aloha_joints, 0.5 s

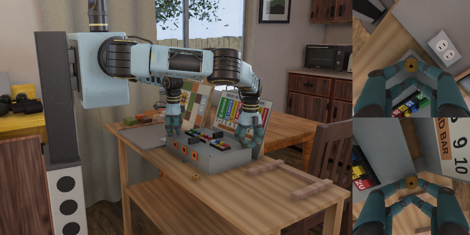R joints 86 27 -108 69 -86 70 -127, 560 -165 79, 0 0 -100, 98 -20 0, 18, tips 18 -17 130, 19 17 130, -19 5 126, -19 -4 125. L joints 60 42 -84 119 -117 88 129, 367 110 78, 0 -1 -100, 61 80 0, 18, tips 19 17 130, 19 -17 131, -19 -4 126, -19 6 126. Torso joints 746. Base. Camera -147 -1078 497, 39 88 -26, 91 -41 -2
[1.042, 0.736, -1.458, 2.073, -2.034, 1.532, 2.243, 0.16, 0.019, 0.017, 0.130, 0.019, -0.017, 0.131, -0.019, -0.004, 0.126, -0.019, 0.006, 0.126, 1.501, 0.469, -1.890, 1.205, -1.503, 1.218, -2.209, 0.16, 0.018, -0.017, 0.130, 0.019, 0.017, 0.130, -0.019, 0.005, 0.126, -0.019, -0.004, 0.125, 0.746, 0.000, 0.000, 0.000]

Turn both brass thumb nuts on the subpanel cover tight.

[1.055, 0.728, -1.471, 2.074, -2.028, 1.538, 2.143, 0.02, 0.019, -0.011, 0.114, 0.019, 0.025, 0.100, -0.019, 0.024, 0.104, -0.019, -0.022, 0.104, 1.504, 0.475, -1.891, 1.221, -1.504, 1.219, -2.079, 0.03, 0.019, 0.012, 0.113, 0.019, -0.023, 0.102, -0.019, -0.022, 0.105, -0.019, 0.022, 0.104, 0.747, 0.000, 0.000, 0.000]
